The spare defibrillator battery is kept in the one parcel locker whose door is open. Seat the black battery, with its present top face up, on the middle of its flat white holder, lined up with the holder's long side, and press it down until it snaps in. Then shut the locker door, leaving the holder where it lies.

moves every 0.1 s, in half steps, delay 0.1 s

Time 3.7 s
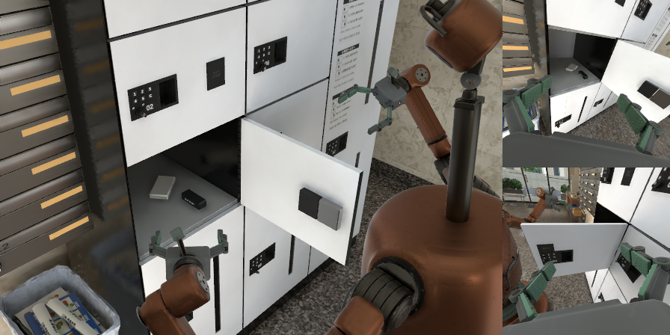C533 R587682608418533454444465575138e681734612 L467704485490527596600503509138e512757389

hold
E499490
E495465
E490431
E486400
E483383
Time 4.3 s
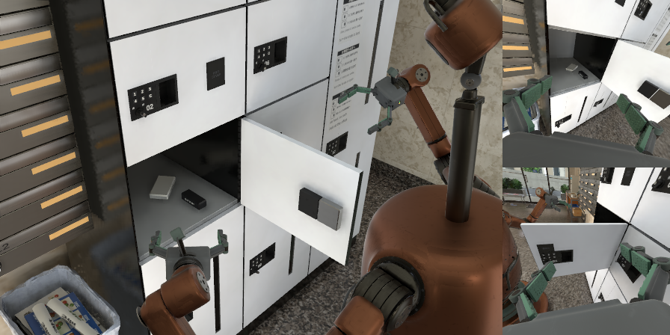C533 R587683608418533454444465575138e681734612 L467704485490527596600503509138e512757389

L500500500 E484384
E486404
E491438
hold
hold
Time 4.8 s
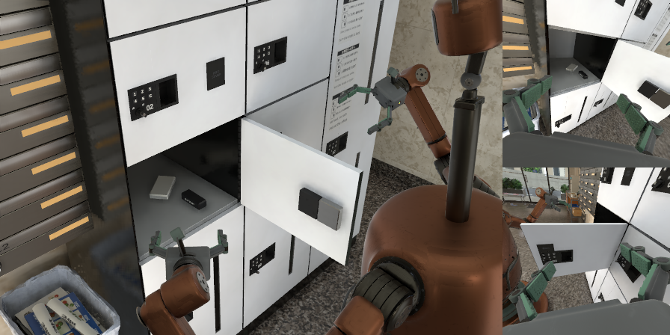C533 R587683608418533454444465575138e681734612 L467704485490527596600503509138e512757389

hold
hold
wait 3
R500504500 L500504500
R498516501e508510502 L500516500e503506486
R498530501e512522504 L498530501e504516479
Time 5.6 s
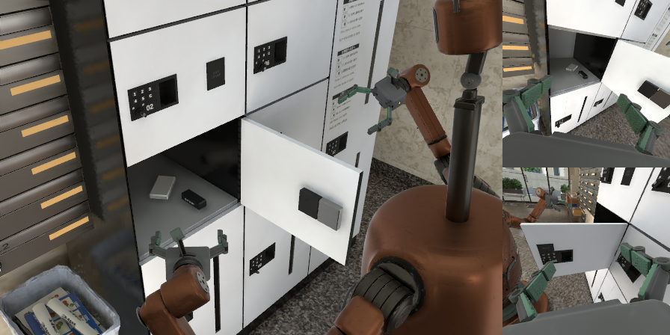C533 R586683608418533454444465575138e681734612 L467705485490527596600503509138e512758388

R498542501e511536507 L498542501e500526477
R498550501e509546507 L498550501500500500500e501538483
R498560501e509554504 L500560500e505546485
R500562500499500498500e509558504 L501562502e507550489
R499558503e504556507 L501558502e504548491
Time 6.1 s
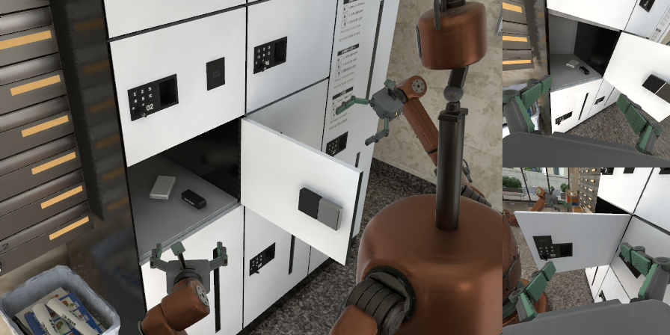C533 R586696608418534454444465575138e684745613 L466718485490527596600503509138e513766384

R499552503e502552508 L500552500499500498500e499548494
R500550500e501552509 L500548500e498546497
R502548499e501552506 L500550500e499546498
R500548500e500550507 L500548500e501546497
R500544500e501548509 L500546500e499544498
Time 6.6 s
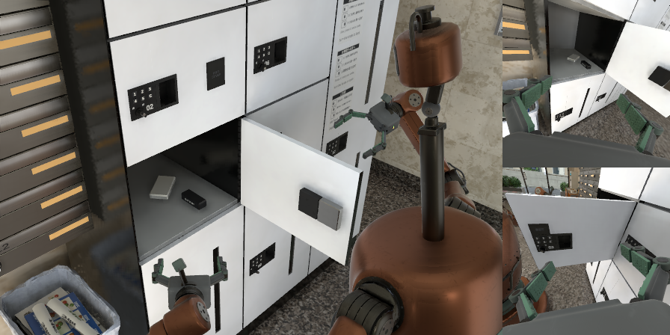C533 R586708609418534454444466575138e684757615 L466730486490528596600502510138e513777383

R500546500e499550510 L500546500e499546498
R500548500e498552508 L500548500e499548498
R500550500e498554508 L500548500e500548500
R501546497e498550508 L500546500e500546500
R502542499e498550508 L500544500e500546500
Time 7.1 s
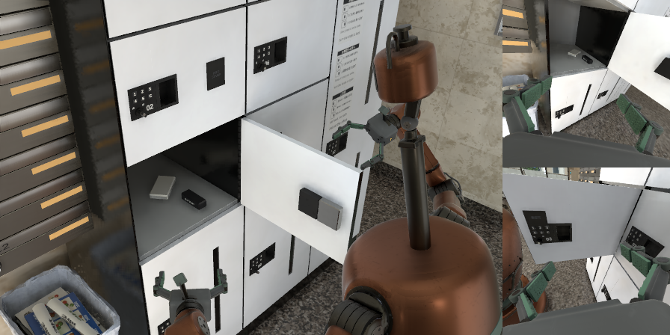C533 R586719609418534454444466575138e684769617 L466741486490528596600502510138e513788382

R502542499e496548509 L502542499e500544500
R502544499e496550509 L502544499e500546500
R501544497e496552509 L502544499e500548500
R502544499e496552509 L502544499e500548500
R501542497e495550510 L502542499e500546500
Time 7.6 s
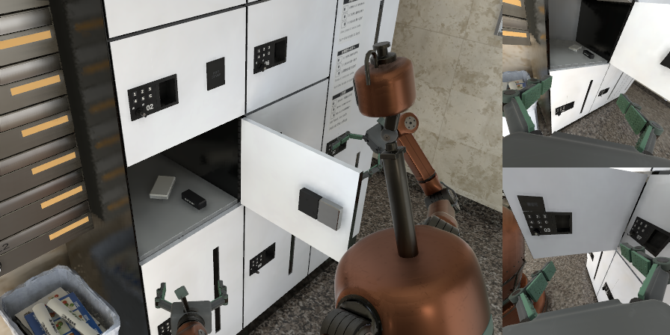C533 R586729608418534454444466575138e683780619 L466751485490528596600502510138e513798382

R503534498501498502500e494546513 L503534498501500502500e497542499
R504522495e494534513 L503522498e497532499
Re495520508 L503510498e497518499
R504500495 L502500496e498508501
R503500498500500500500 Le502502499
